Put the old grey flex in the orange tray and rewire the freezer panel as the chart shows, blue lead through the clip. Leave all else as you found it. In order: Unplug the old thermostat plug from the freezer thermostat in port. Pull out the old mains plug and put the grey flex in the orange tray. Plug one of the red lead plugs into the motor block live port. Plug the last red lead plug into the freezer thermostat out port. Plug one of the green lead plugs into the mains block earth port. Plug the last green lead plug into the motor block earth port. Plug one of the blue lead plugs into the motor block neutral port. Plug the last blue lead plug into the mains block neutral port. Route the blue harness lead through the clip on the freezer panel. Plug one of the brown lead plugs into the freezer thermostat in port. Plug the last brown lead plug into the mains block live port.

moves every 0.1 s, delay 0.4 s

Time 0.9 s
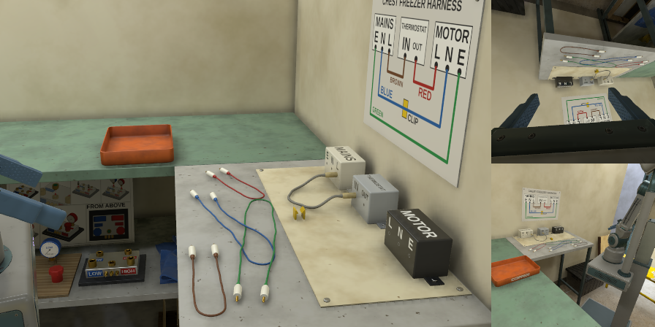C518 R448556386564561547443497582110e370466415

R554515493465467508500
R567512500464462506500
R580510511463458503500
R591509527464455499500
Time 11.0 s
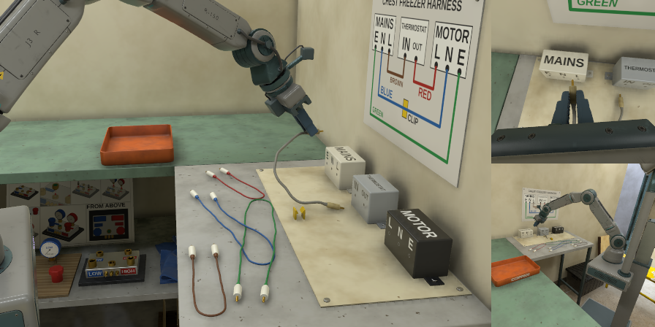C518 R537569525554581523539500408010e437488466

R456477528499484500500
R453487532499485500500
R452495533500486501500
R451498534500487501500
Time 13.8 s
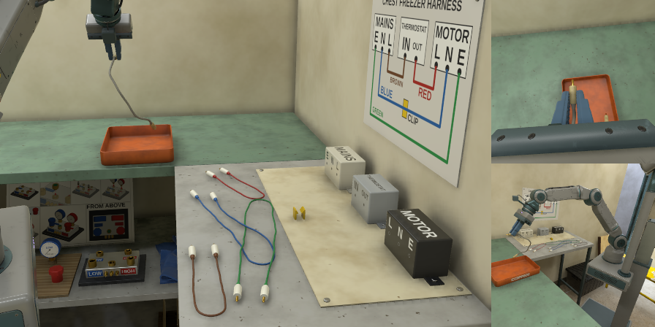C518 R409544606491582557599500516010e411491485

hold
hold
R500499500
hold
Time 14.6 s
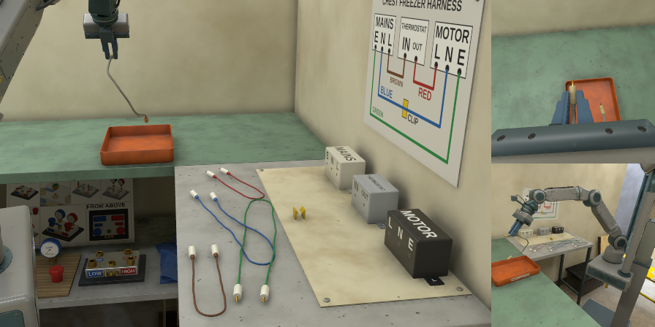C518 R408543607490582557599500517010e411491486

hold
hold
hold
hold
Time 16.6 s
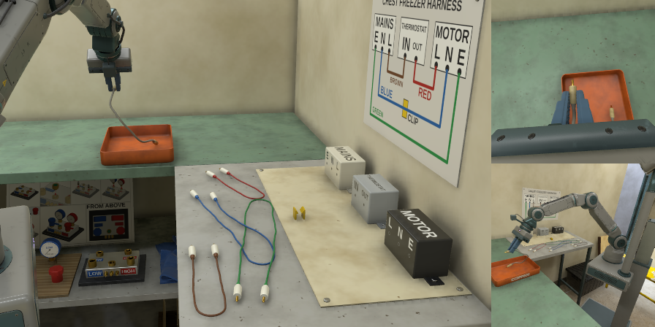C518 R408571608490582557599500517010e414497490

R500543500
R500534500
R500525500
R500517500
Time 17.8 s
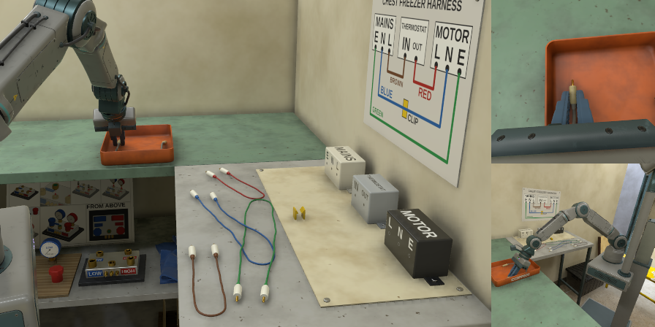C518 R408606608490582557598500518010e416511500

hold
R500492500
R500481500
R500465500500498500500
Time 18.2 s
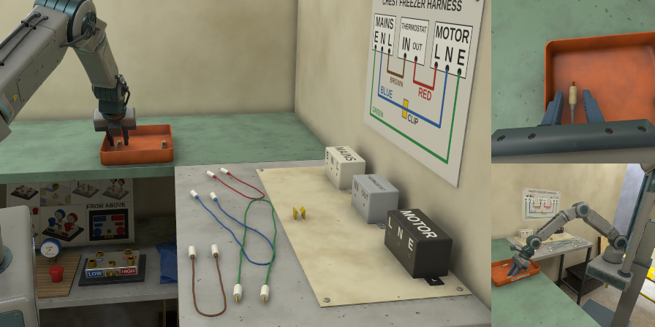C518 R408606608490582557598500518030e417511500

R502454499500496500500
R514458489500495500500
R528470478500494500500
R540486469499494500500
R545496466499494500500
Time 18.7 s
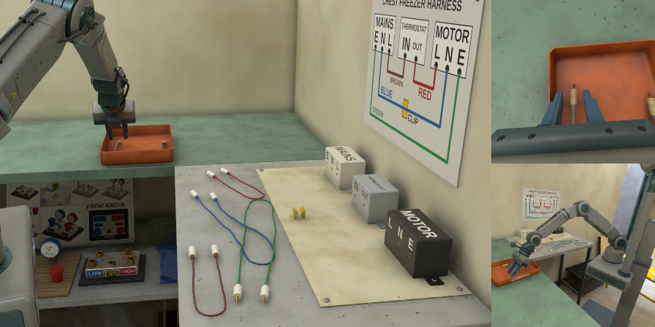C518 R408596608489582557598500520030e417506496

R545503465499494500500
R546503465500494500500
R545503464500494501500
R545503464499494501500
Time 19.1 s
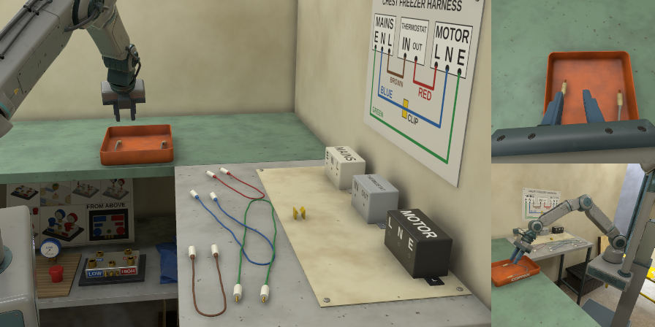C518 R420585599485582555596500527030e430500486

R545504465499494500500
R546504465499495500500
R546503464499495500500
R545503464500494500500
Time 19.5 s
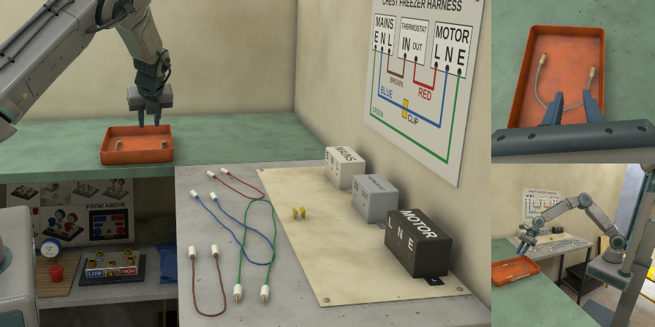C518 R439586585480582554594500535030e446501473

R545503465500494500500
R545503465499494500500
R545503465499495500500
R545503465500495500500
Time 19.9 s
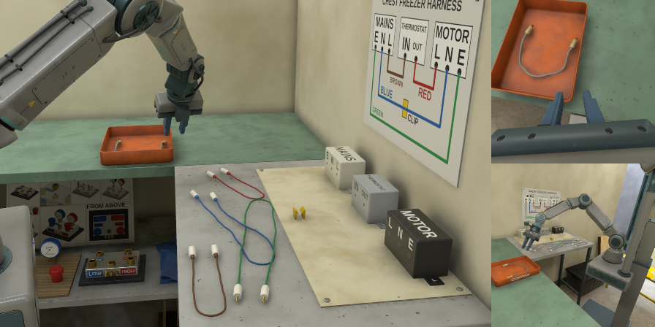C518 R458587571476582551591500543030e458504461

R542510468500494500500
R536517474499493500500
R522522486499495500500
R508522496500497500500
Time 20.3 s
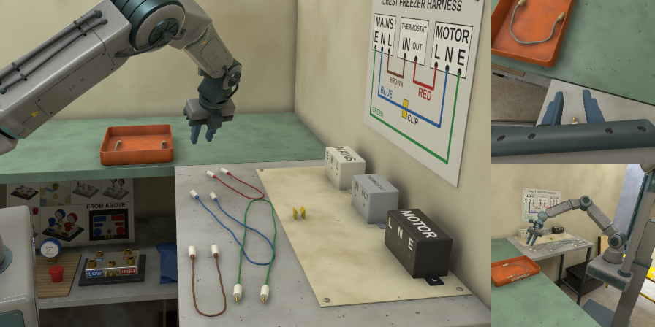C518 R477589557472582549587500550030e467509450

R499515501500498500500
hold
R500501500
hold
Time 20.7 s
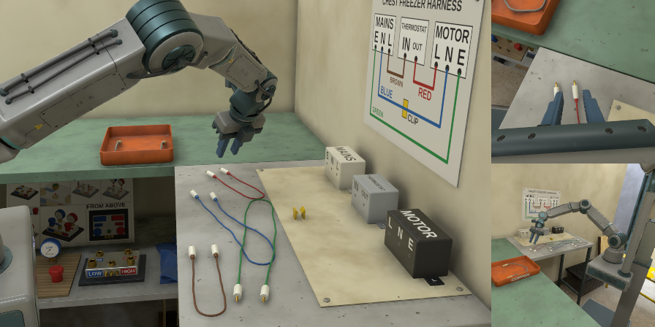C518 R490596548468583547583500556030e472517447

hold
R499506504
R496513508
R496518508
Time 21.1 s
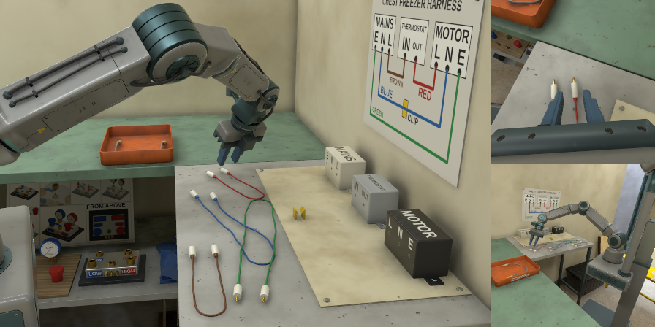C518 R489598549468583546582500557030e473518448

R497518506
R498512503
hold
hold
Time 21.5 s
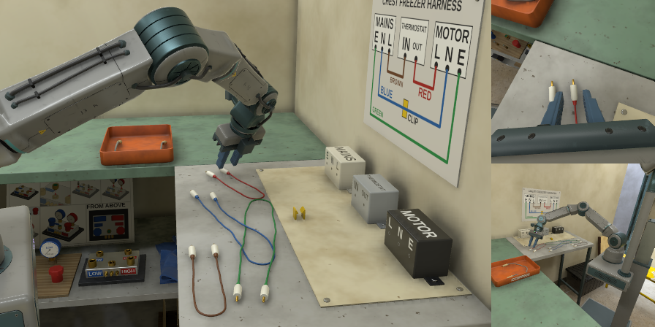C518 R488603551468583546582500557030e473521450

R500500499500500500470
hold
hold
hold
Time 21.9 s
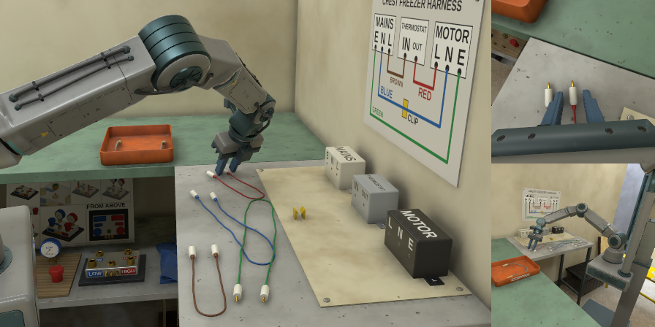C518 R488606552468583546582500557030e474522451

R500499500
R501492498500501500500
R502482496500503500500
R504471493500508500500
R505465491500514500500
R509467484500518500500
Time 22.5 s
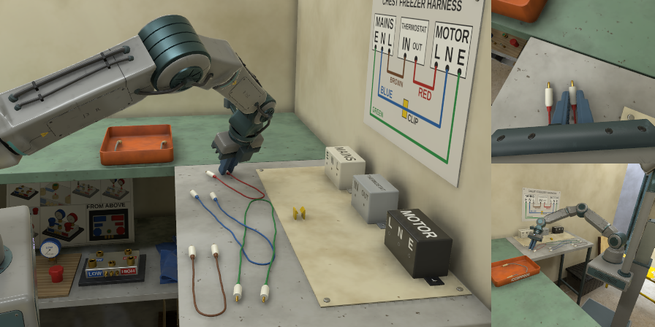C518 R488606552468583546582500557010e473522451

R513474477500519500500
R517485469500519500500
R520495463500519500500
R522500460500520500500
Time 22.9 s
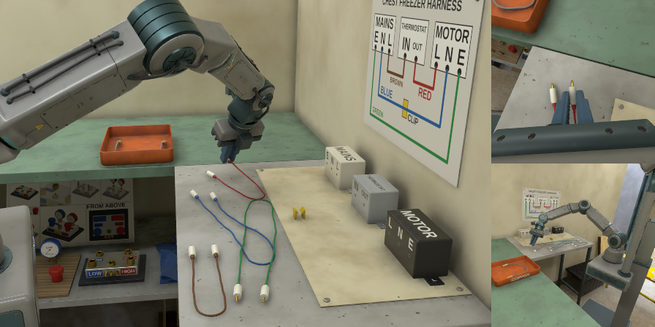C518 R490594549475583550589500545010e469510445

R522501459500520500500
R522501459500520500500
R522501458500519500500
R522501459500519500500
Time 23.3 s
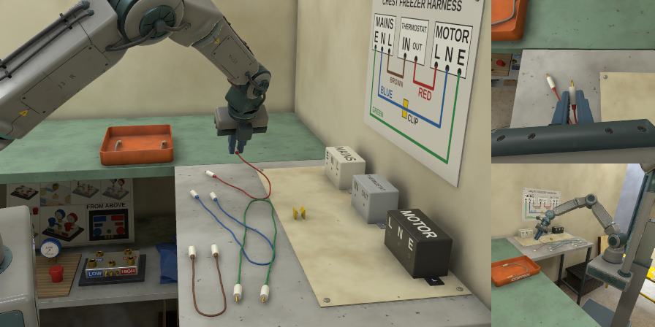C518 R497589535490583555598500519010e464499434

R522502459500520500500
R522502459500520500500
R522501459500520500500
R522501459500519500500
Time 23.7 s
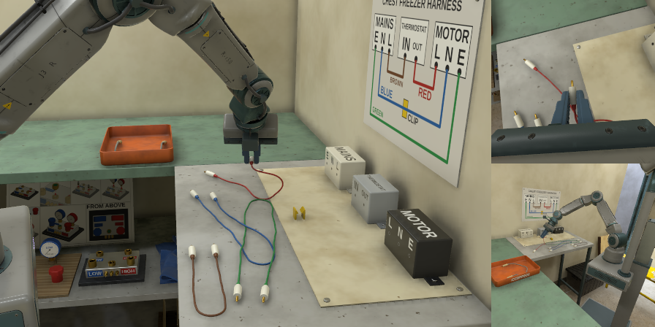C518 R507589519505583556600500491011e459493425

R522501459500519500500
R523501459500520500500
R522501459500520500500
R522501459499520499500
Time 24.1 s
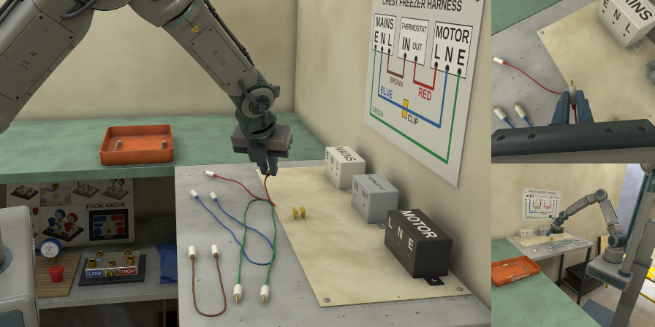C518 R516590502521583553593500463011e455488420

R522501459499519499500
R522501460500519500500
R522501459500520500500
R522501459500520500500
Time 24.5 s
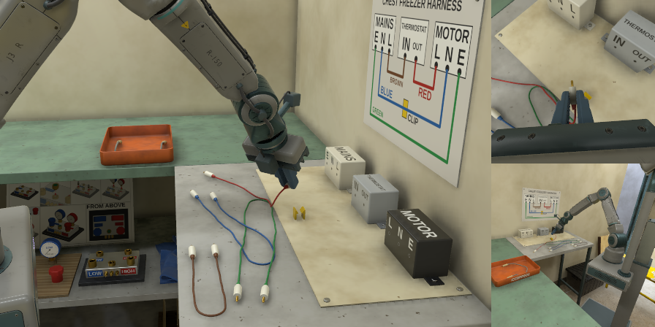C518 R526591485534582545579501438011e451485419

R522501460500520500500
R523504463499520500500
R524507468499520499500
R525512478499519499500
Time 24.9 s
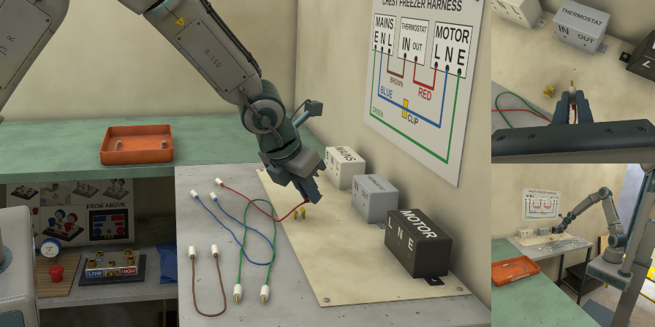C518 R535591469545583533559500419011e450484421

R526516487500518499500
R522517495500514500500
R516514500500510500500
R509508501
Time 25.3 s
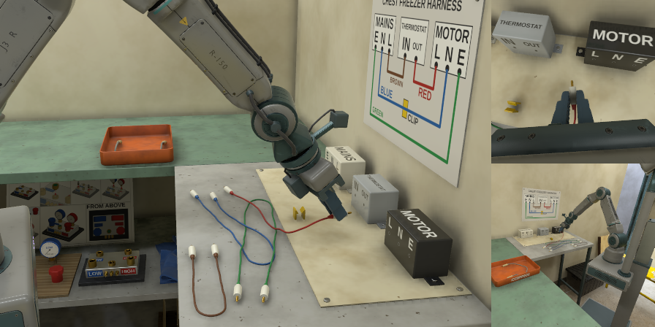C518 R545594454553583519534500406011e452486429

hold
hold
hold
R500500500500501500500
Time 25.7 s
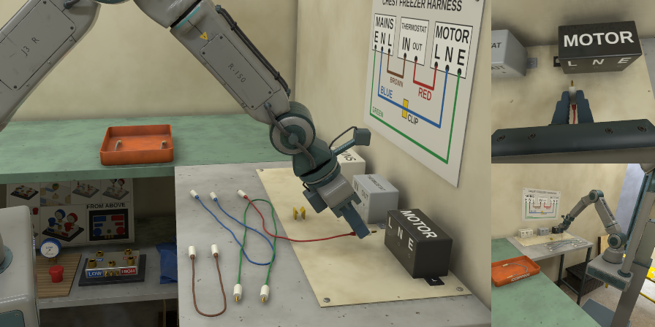C518 R553600453555583509516500401011e457492439

hold
hold
hold
hold
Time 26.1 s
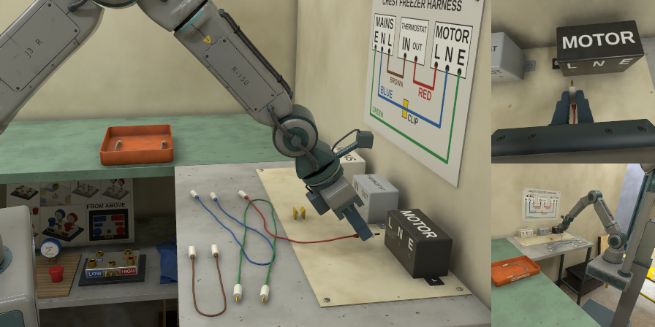C518 R554600453556583509516500401011e457492439

hold
hold
R505499500499500501500
R509499499499500502500
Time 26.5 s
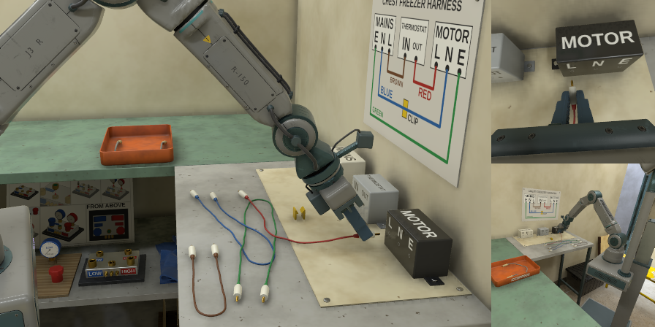C518 R554600453556583509515500401011e457492439

R512499500
R511499500
R510499501
R509500501
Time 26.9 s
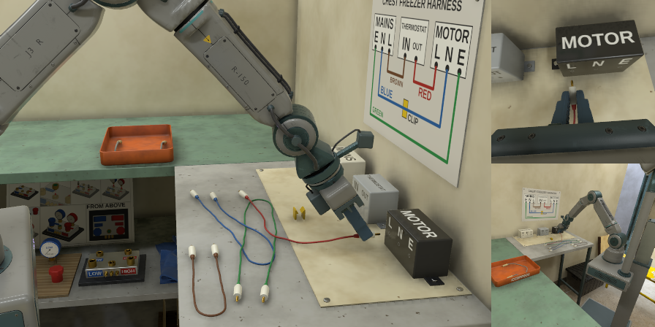C518 R555600453555583508515500401011e457493440

R510500501
R511500501
R510500501
hold
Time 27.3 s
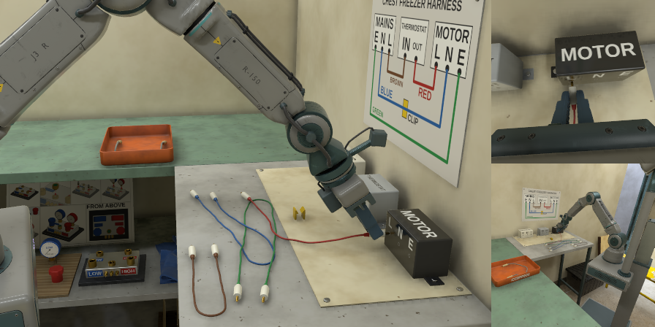C518 R559600453554584508515500401011e459496441

hold
R505500501
R503500501
R500500500
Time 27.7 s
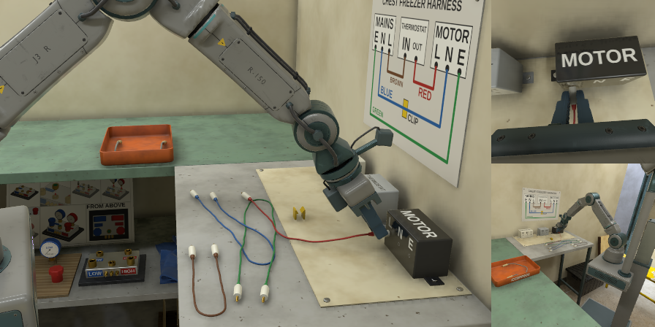C518 R561600453553584508515500401011e460497441

R498500500
hold
R498500500
hold
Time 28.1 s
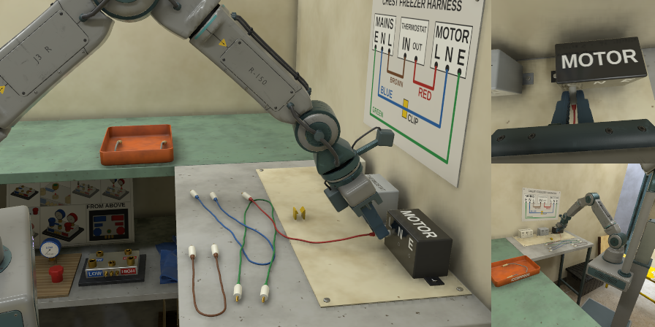C518 R561600453553584508515500401011e460497441

hold
R499500500500500501520
R500498500
R496490499500499500500
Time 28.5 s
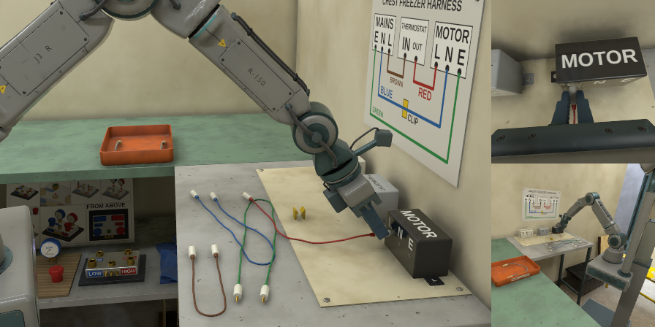C518 R561600453554584508515500401011e460496441

R491482498500497500500
R486475498501492500500
R484475499500486500500
R483478502500481500500
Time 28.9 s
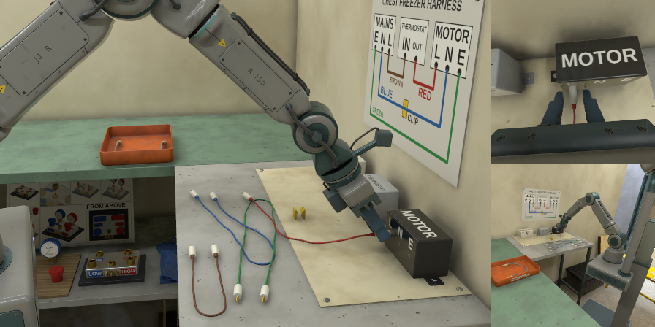C518 R561600453554584508515500401031e459496441

R482483509500480500500
R480491516500480501500
R479498523500479501500
R478502525500479500500
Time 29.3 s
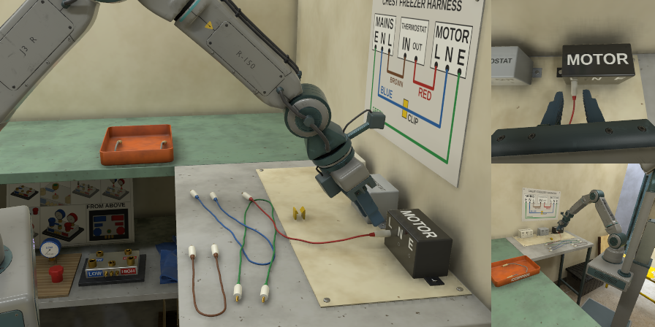C518 R555590453553584515529500404031e454488430

R478502525501480500500
R477501525501480500500
R478501525501480501500
R478502525500480501500
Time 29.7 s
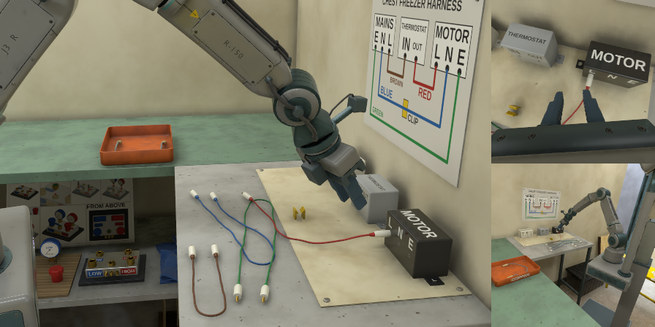C518 R547586460546584530555500417031e452486419

R478502526500480500500
R478501526500480500500
R478501525501480500500
R478501525501480500500
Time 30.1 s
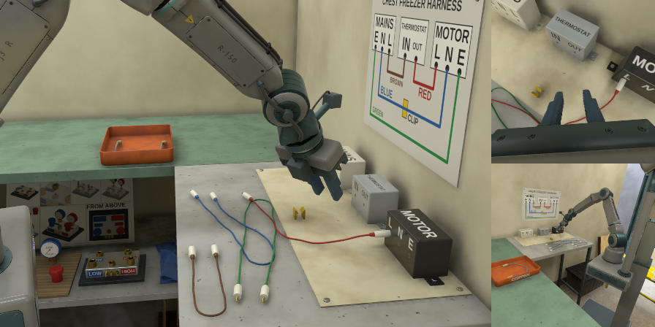C518 R537587470535583542577500436031e452487413

R478501525500479500500e507506499
R478501525500479501500
R478501526500480501500
R478501525501480500500
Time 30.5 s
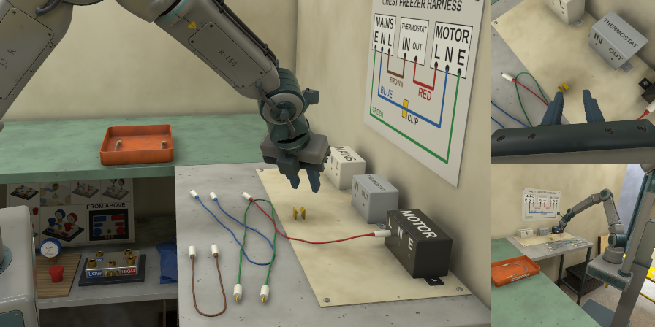C518 R528587480523583551592500460031e454489409

R477501525500480500500
R478501525500480501500
R478501526500480501500
R480504524501480500500
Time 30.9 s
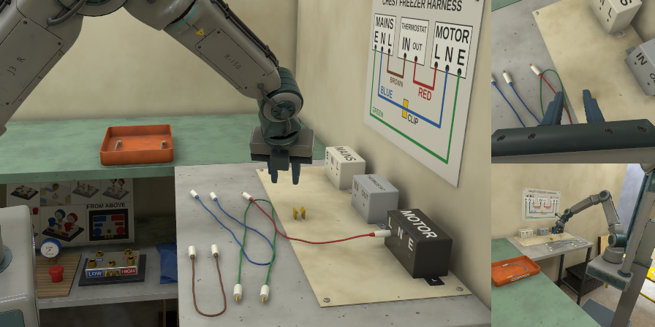C518 R519587490507583555599500488031e458492410

R481507522501480500500
R486514517500481500500
R491519513500482500500
R495519508500486500500
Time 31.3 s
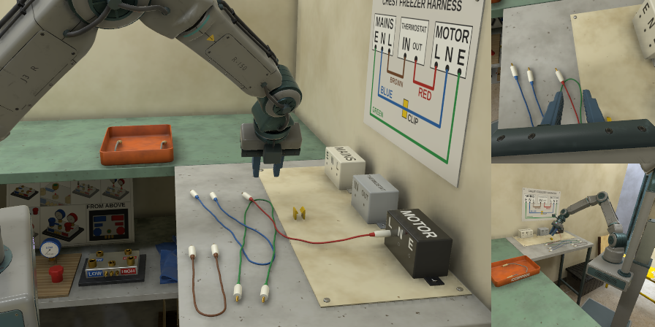C518 R509588500490583555599500517031e462497414

R497514504500491500500
R499507501500495500500
hold
R500501500
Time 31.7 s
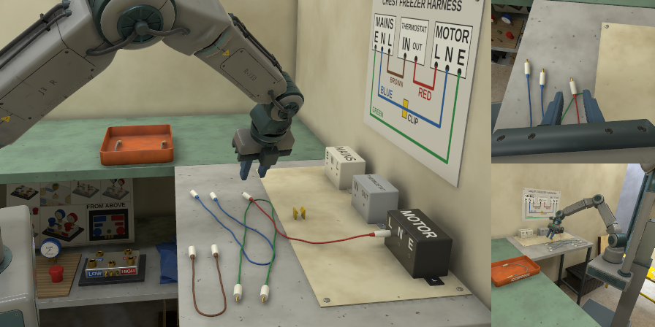C518 R504594507476583551590500543031e469505418

hold
R500502501
R499509505
R497517508
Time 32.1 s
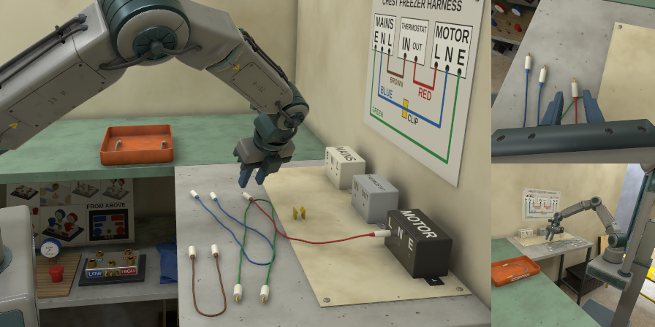C518 R503597507473583549587500548031e470507418

R497522508
R498521506
R499513503
hold
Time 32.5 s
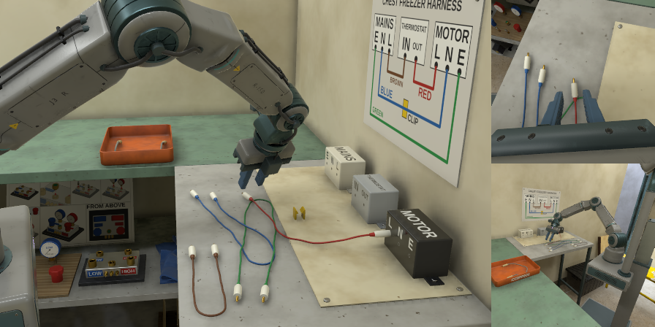C518 R503599509473583549588500548031e472509420

hold
R500500500500499500470
hold
R499500500500500500500
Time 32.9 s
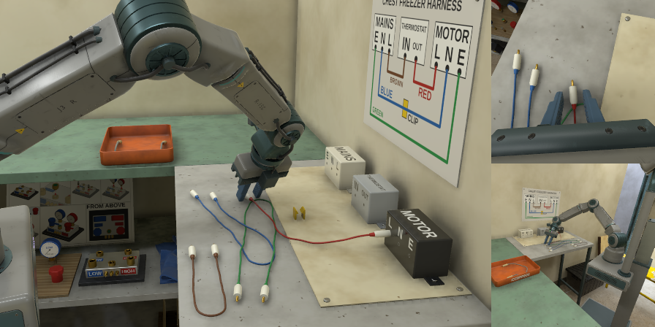C518 R502606511473583549588500548031e474512421

hold
R500498500
R502492499500502500500
R503484498500505500500
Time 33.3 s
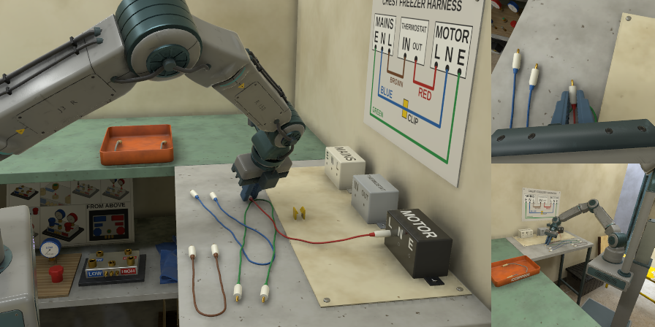C518 R502606511472583549587500549011e474512421

R504478496500510500500
R505477496500515500500
R505476497500518500500
R505476496500520500500
